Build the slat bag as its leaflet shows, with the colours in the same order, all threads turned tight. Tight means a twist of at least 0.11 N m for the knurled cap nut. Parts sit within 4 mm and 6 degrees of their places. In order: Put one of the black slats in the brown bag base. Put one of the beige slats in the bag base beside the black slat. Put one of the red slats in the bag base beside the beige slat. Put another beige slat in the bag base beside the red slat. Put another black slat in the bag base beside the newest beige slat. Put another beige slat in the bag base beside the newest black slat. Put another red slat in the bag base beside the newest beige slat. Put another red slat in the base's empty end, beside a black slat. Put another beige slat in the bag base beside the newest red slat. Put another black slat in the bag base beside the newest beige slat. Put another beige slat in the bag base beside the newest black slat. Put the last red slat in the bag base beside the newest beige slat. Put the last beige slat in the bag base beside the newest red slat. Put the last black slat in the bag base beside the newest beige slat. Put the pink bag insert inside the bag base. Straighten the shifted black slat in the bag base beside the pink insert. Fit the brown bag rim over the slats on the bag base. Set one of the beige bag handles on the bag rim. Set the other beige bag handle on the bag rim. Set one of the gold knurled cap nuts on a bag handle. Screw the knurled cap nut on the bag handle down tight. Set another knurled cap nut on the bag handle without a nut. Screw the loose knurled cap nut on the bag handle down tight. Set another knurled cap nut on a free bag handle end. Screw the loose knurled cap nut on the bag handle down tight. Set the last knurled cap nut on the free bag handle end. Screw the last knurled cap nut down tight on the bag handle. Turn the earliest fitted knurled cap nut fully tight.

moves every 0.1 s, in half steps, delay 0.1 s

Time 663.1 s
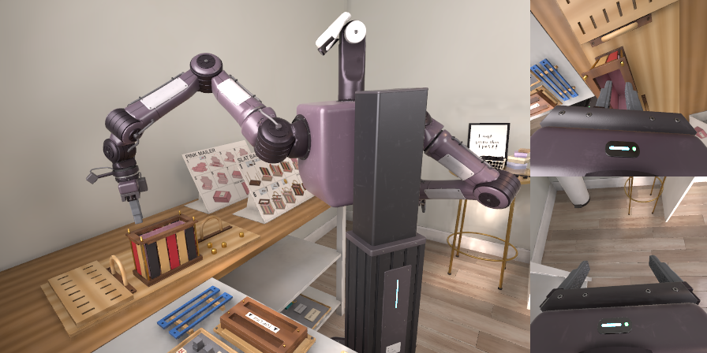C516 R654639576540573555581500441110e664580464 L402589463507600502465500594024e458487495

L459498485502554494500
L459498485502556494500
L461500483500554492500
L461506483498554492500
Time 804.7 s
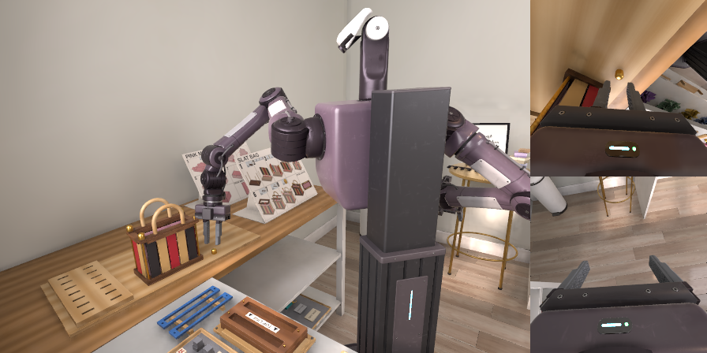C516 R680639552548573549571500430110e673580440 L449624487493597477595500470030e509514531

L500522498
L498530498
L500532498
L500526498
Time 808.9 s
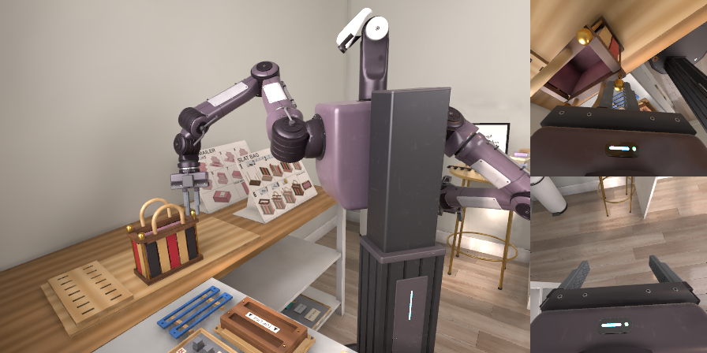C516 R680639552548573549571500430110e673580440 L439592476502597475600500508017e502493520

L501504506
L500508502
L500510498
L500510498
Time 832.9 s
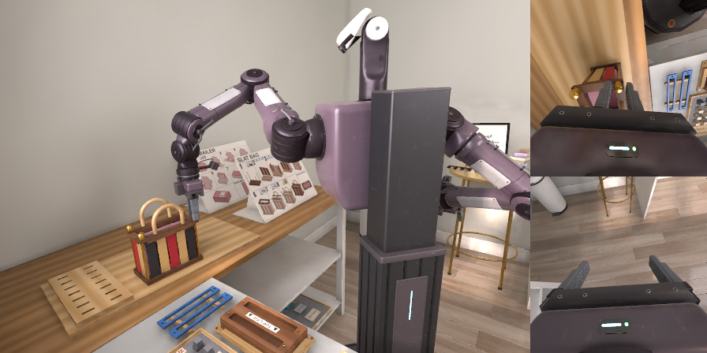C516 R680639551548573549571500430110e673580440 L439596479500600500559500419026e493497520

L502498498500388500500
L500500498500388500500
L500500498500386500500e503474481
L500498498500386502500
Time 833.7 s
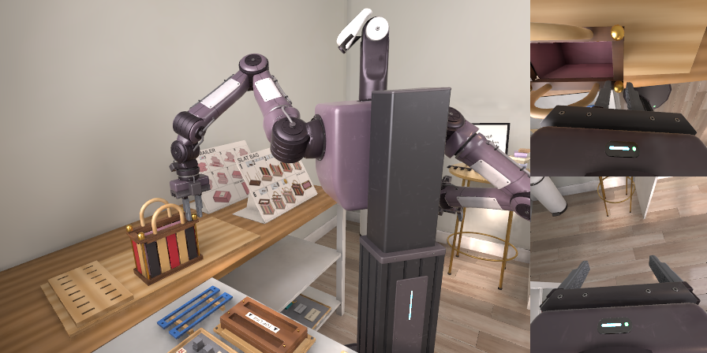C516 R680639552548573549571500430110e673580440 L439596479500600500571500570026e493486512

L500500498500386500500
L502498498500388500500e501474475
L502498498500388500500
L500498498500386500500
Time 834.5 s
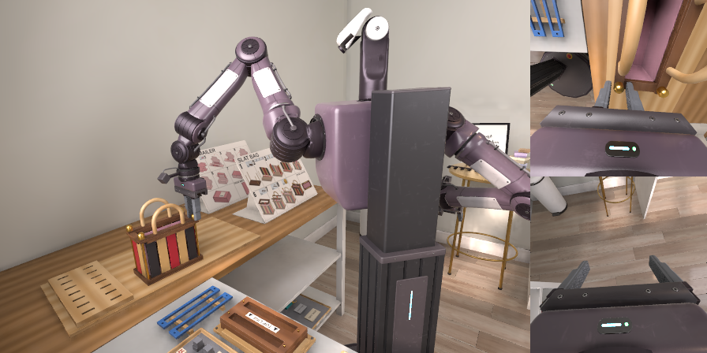C516 R680639551548573549571500430110e673580440 L439596479500600500421500561026e493477501

L502500498500386500500e496480466
L500500498500388500500
L500498498500396500500
L500498498500434500500
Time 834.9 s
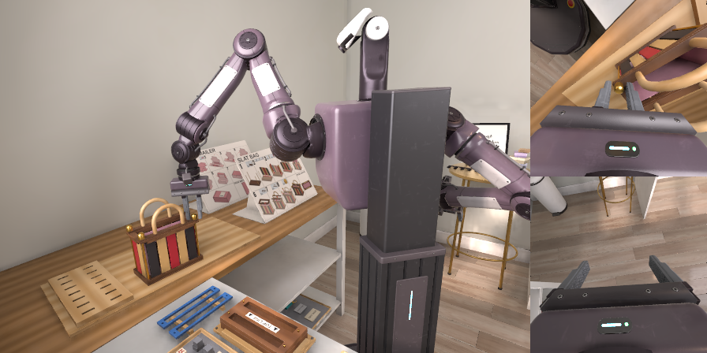C516 R680639551548573549571500430110e673580440 L439596479500600500402500480026e492472495

hold
hold
L500500500500500500500
hold
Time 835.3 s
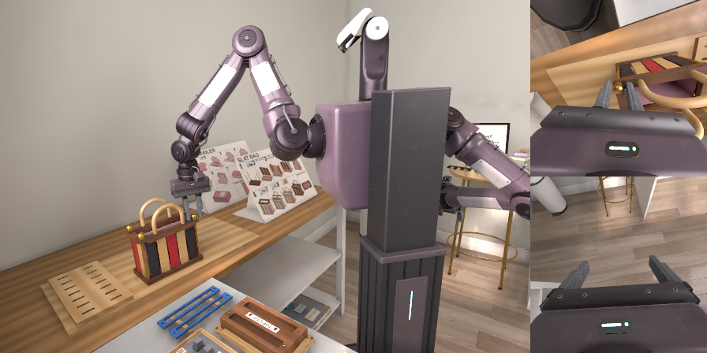C516 R680639552548573549571500430110e673580440 L439596479500600500412500452026e492471493

hold
L502498498500500500486
hold
hold
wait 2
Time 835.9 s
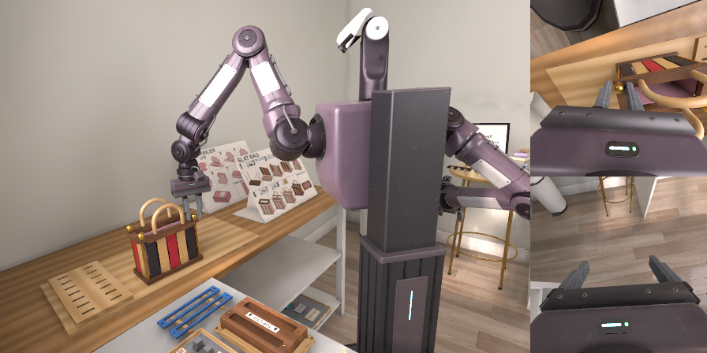C516 R680639552548573549571500430110e673580440 L439596479500600500412500452020e492471493

hold
L500500498500508500500
L500500498500548500494
L500500498500590500500
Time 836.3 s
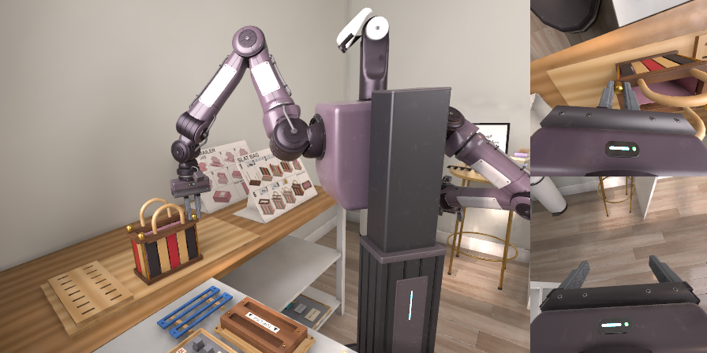C516 R680639551548573549571500430110e673580440 L439596479500600500409500458017e492471493

L502500498500608500500e503516526
L502500498500612500500
L502500498500612500500
L502500498500612500500
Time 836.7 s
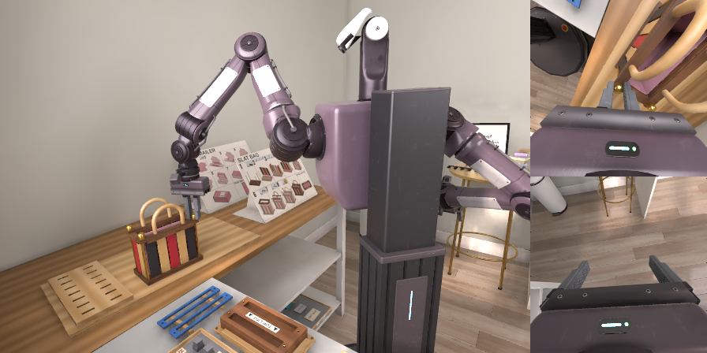C516 R680639552548573549571500430110e673580440 L439596479500600500407500537017e493475499

L502500498500612500500e501520526
L502500498500612500500
L502500498500612500500
L502500498500612500500
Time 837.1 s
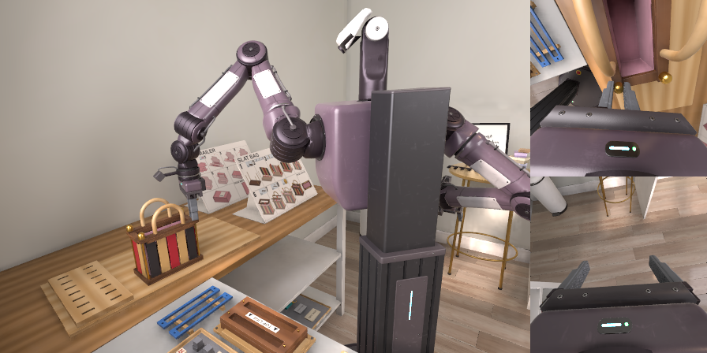C516 R680639551548573549571500430110e673580440 L439596479500600500466500594017e493479505

L502500498500612500500e502520524
L502500498500612500500
L502500498500612500500
L502500498500612500500e500524522
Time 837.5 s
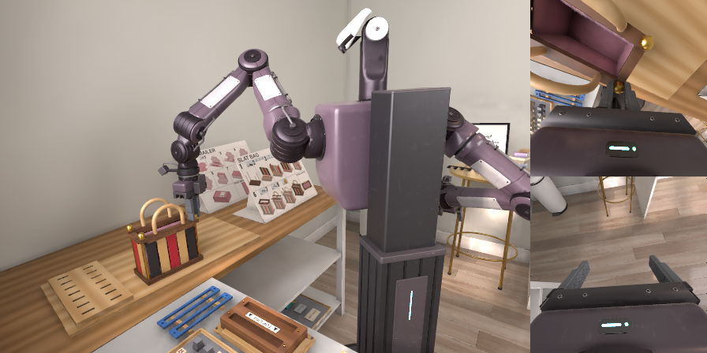C516 R680639551548573549571500430110e673580440 L439596479500600500548500588018e493484510

L500500498500612500500
L500500498500614500500
L500500498500612500500e499522518
L500500498500614500500
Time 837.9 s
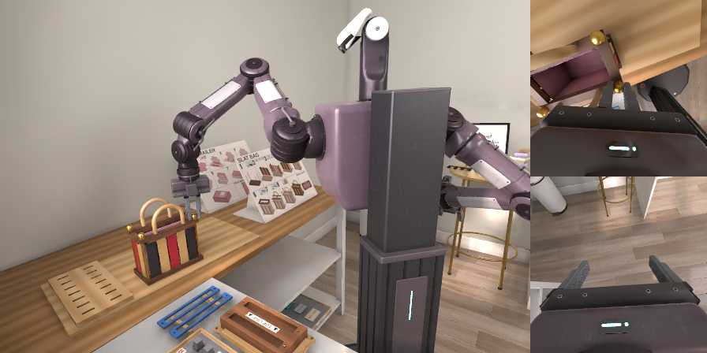C516 R680639551548573549571500430110e673580440 L439596479500600500597500522018e493490516

L500500498500614500500
L500500498500612500500e499522514
L500500498502612500500
L500500498502606500490
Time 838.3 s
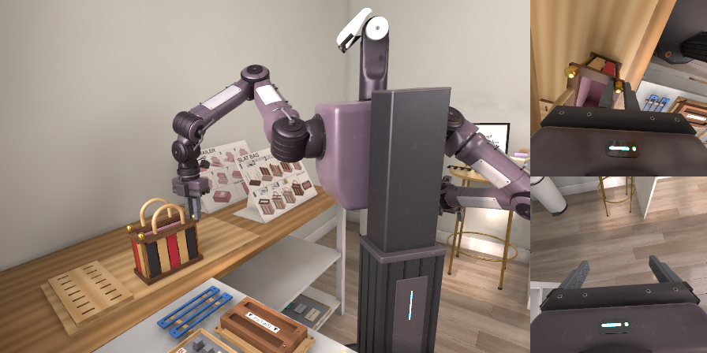C516 R680639552548573549571500430110e673580440 L439596479500600500581500442018e493495519

L500500498500566500500
L502500498500528500500
L502500498500538500500
L502500498500564500500
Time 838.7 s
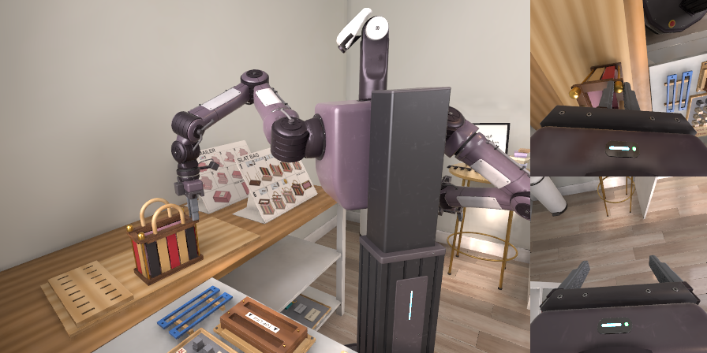C516 R680639552548573549571500430110e673580440 L439596479500600500548500412017e492498521

L500500498500578500500e501512508
L502500498500580500500
L502500498500580500500
L500500498500574500500
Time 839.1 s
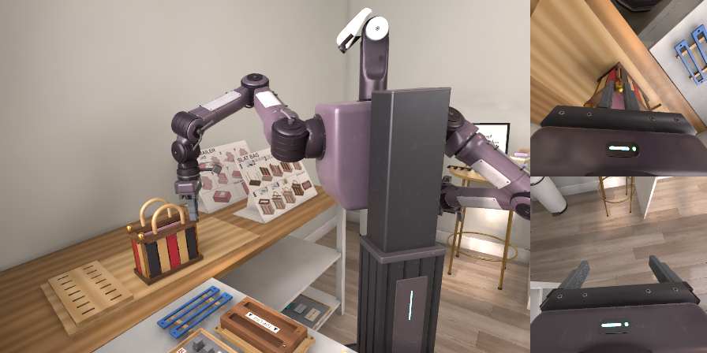C516 R680639551548573549571500430110e673580440 L439596479500600500493500400018e492501523

L500500498500546500500
L500500498500518500500
hold
hold
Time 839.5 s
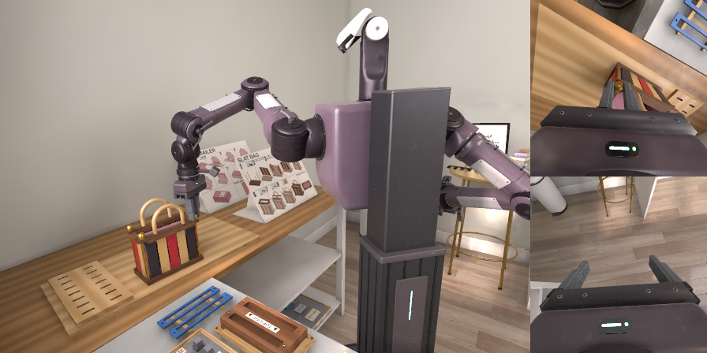C516 R680639552548573549571500430110e673580440 L439596479500600500466500406017e492504524

hold
L500500498500500500510
L500500498500500500509
hold
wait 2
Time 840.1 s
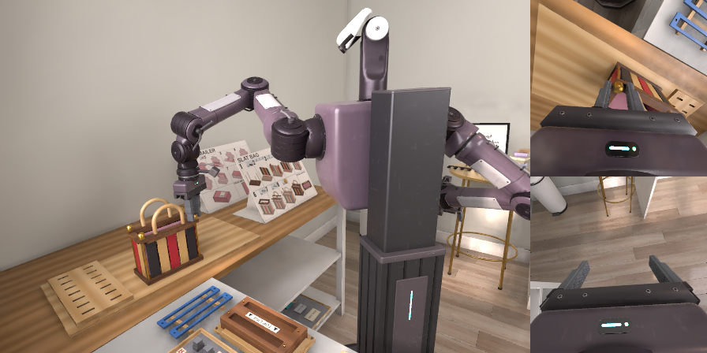C516 R680639551548573549571500430110e673580440 L439596479500600500466500406027e492504524

hold
L502490498e507482495
L502472498e515460485
L502460498500496500503e519456482
L500456500500486500500e520466486
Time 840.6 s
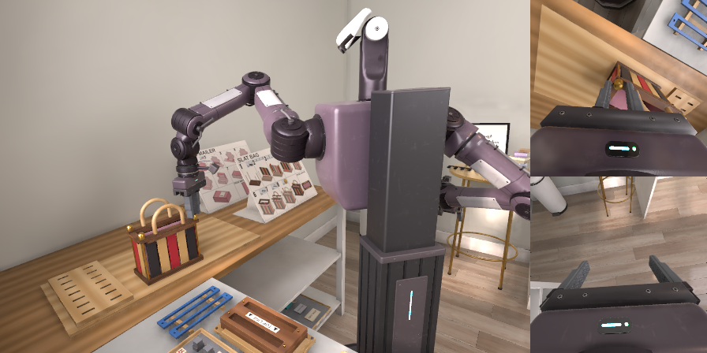C516 R680639552548573549571500430110e673580440 L439594479500600500466500406026e493500522

L498464500500472500500
L494480503500456500500
L493492505500444500503
L493496505500440500500
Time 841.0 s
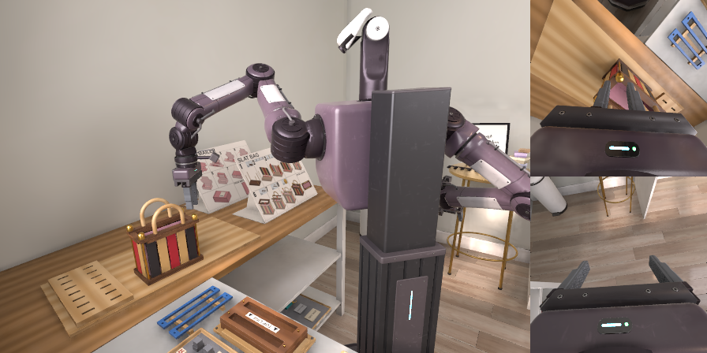C516 R680639552548573549571500430110e673580440 L438586479500600500491500400029e496494520

L495496505500440500500
L495496505500442500500e502482487
L493498503500442500500
L493498505500440500500
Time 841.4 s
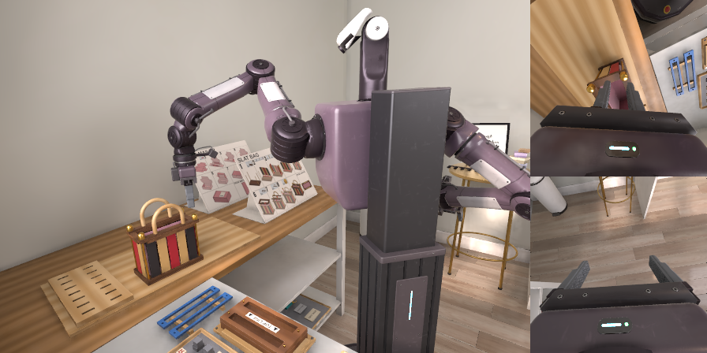C516 R680639552548573549571500430110e673580440 L437586481500600500536500407029e497491518

L493498505500440500500
L495500505500442500500
L495500505500442500500
L493498505502442500500e499484486
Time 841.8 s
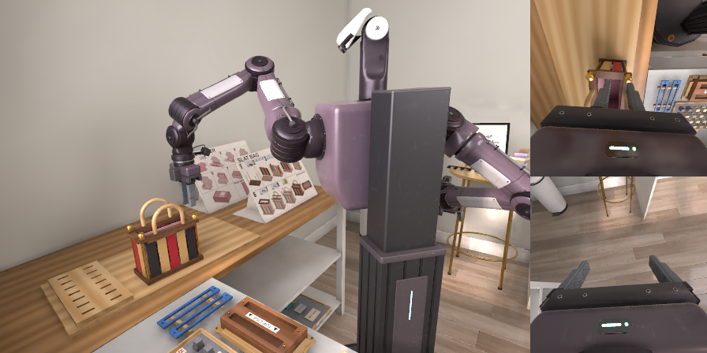C516 R680639552548573549571500430110e673580440 L435586482500600499573499431029e497489516

L493498505502440500500e499482484
L493500505500440500500e500486488
L493500505500440500500e500488490
L493500505500442502500e500488490
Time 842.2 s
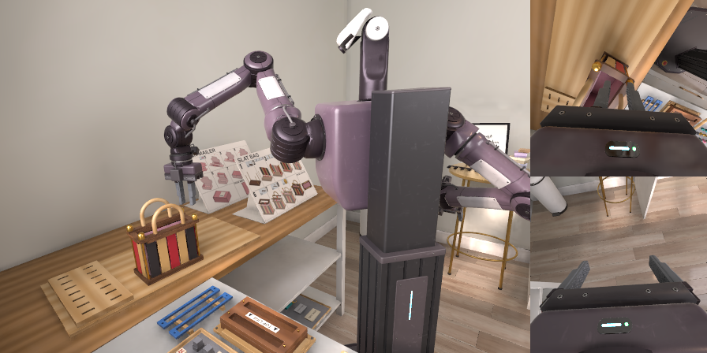C516 R680639551548573549571500430110e673580440 L434586484500600500596500470029e496486513

L495500505500442500500e500488490
L495498505500440500500
L493500505500440500500
L493500505500442500500
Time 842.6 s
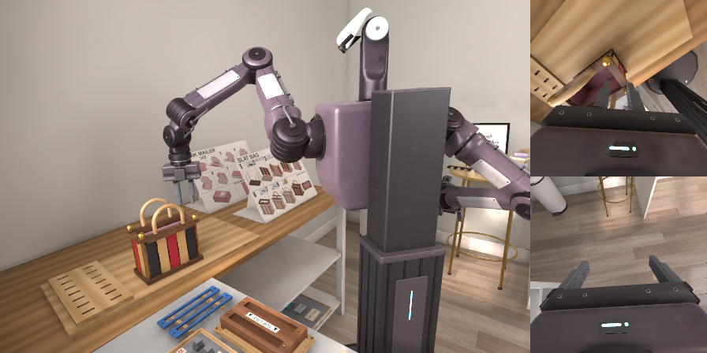C516 R680639552548573549571500430110e673580440 L433586485500600500600500509029e496483510

L493500505500442500500e499486484
L495500505500440500500e499484482
L493498505500440502500
L493500505500442502500
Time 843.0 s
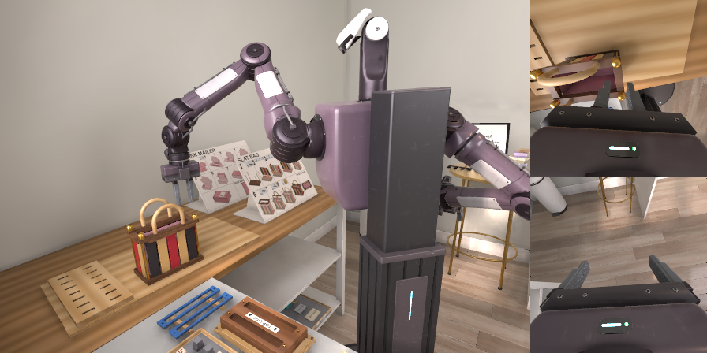C516 R680639552548573549571500430110e673580440 L431586487500600500582500557029e495480507

L493500505500442500500
L493500505500440500500
L495500505500440500500
L495500505500442500500e494486481
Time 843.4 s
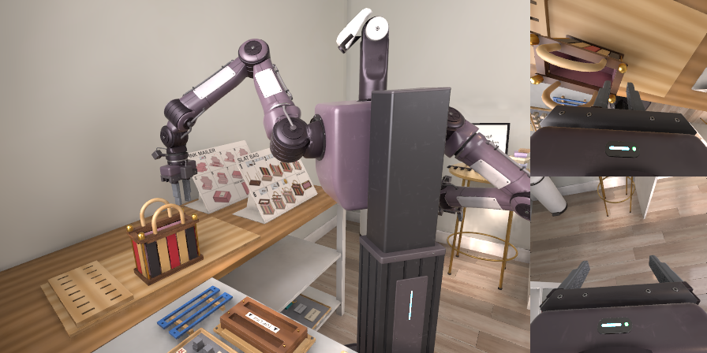C516 R680639551548573549571500430110e673580440 L429586489500600500550500587029e494478504

L493502505500442500500
L493502505500442500500
L493502505500440500500
L495500505500440500500
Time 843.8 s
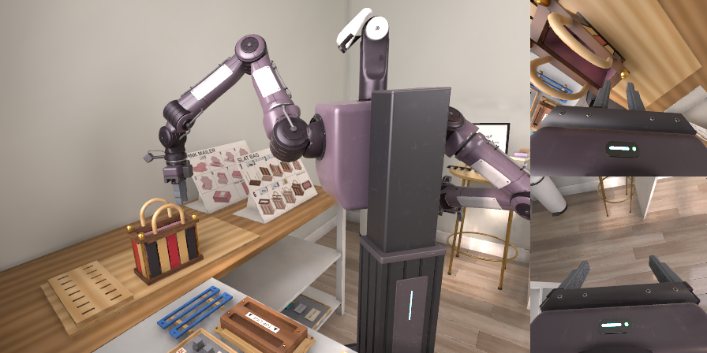C516 R680639551548573549571500430110e673580440 L428587490500600500507500600029e493476500

L495502505500440500500
L495502505500442502500
L494502503500442502500e492490479
L495504505500440500500
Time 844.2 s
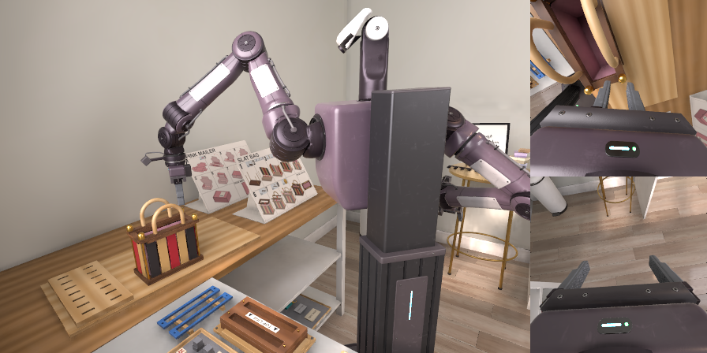C516 R680639552548573549571500430110e673580440 L426587492500600500463500593029e491474497

L495506505500446500500
L495508505500454500500
L498510502500466500500
L500510498500484500500
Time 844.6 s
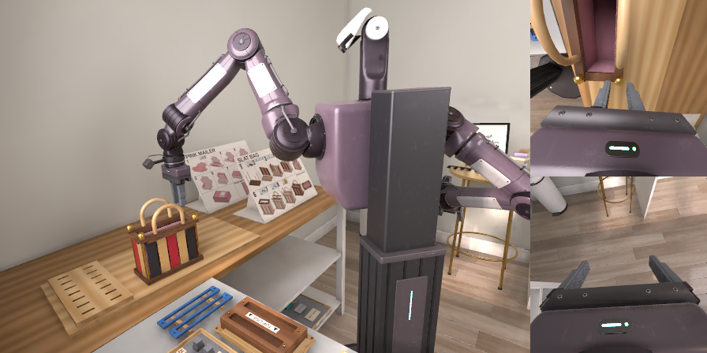C516 R680639551548573549571500430110e673580440 L425589493500600500431500572029e489473493

L502508498
hold
hold
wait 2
L500512498
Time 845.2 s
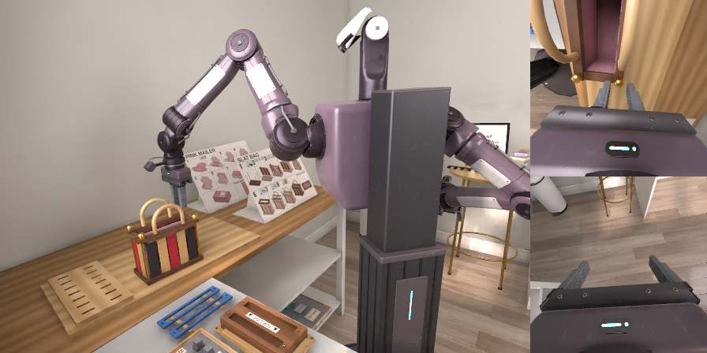C516 R680639552548573549571500430110e673580440 L425591493500600500428500569029e488473493

L502524498
L502524500
L500518500500500500483
L502510498
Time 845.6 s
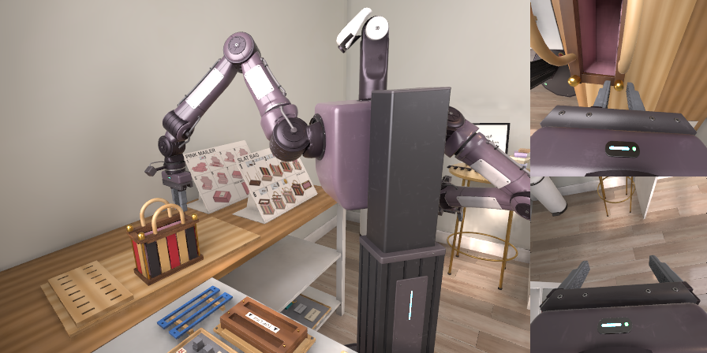C516 R680639552548573549571500430110e673580440 L425595493500600500428500569029e485475494

hold
hold
hold
hold
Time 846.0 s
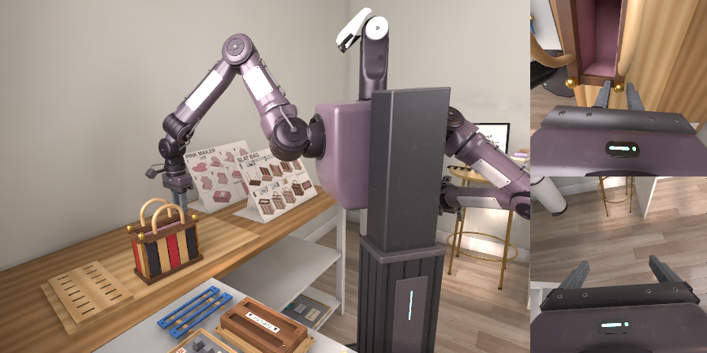C516 R680639551548573549571500430110e673580440 L425596493500600500428500569021e485476495

hold
hold
L500500498500506500494
L500500498500546500500
L500500498500590500500
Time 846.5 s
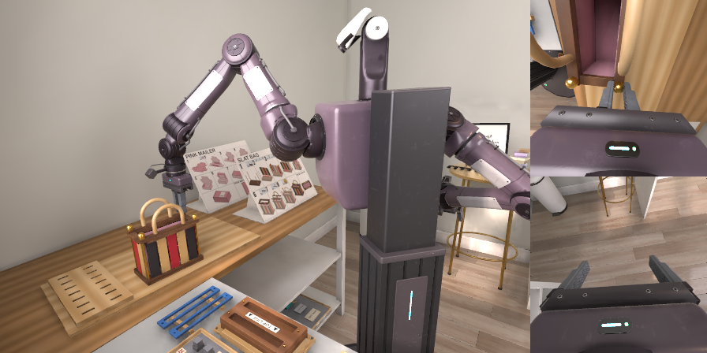C516 R680639551548573549571500430110e673580440 L425596493500600500429500571017e485476495

L500500498500608500500e508518531
L500500498500612500500
L500500498500612500500
L500500498500612500500
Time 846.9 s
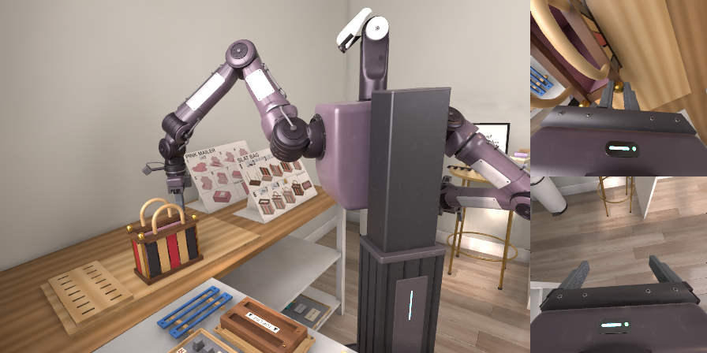C516 R680639552548573549571500430110e673580440 L425596493500600500496500600017e486480502

L500500498500612500500
L500500498500612500500e505524528
L500500498500614500500
L500500498500612500500
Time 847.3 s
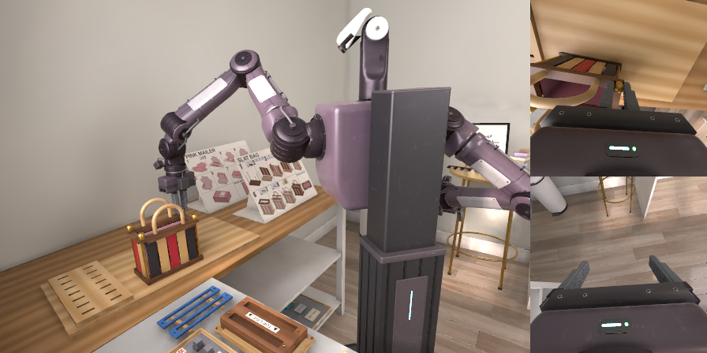C516 R680639552548573549571500430110e673580440 L425596493500600500572500569017e488485509

L500500498500612500500
L500500498500612500500e502528524
L500500498500614500500
L500500498500614500500
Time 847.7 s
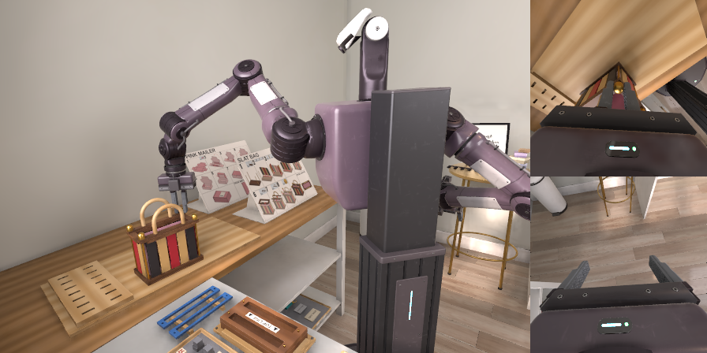C516 R680639552548573549571500430110e673580440 L425596493500600500600500491018e488492515

L500498498500614500500e502528520
L500500498500604500490
L500500498500566500500
L502500498500528500500
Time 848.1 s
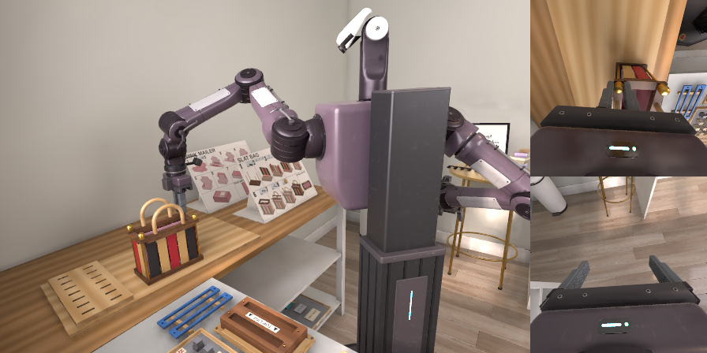C516 R680639551548573549571500430110e673580440 L425596493500600500560500420017e489498520

L502500498500536500500
L502500498500560500500
L502500500500572498500
L502500498500574498500e496508503
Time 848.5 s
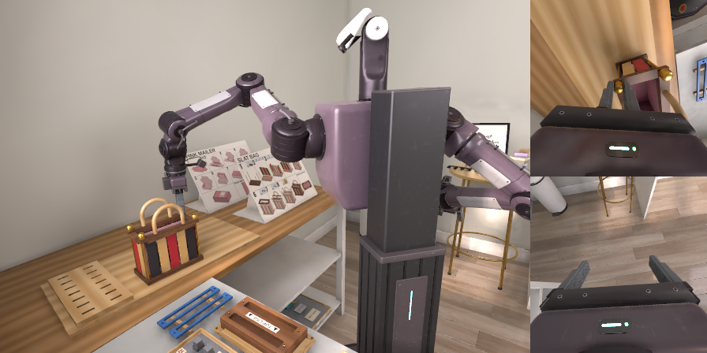C516 R680639551548573549571500430110e673580440 L425596493499600500531500405017e489501521

L500500498500576500500e499490494
L500498498500572500500
L502498498500544500500
L502498498500516500500
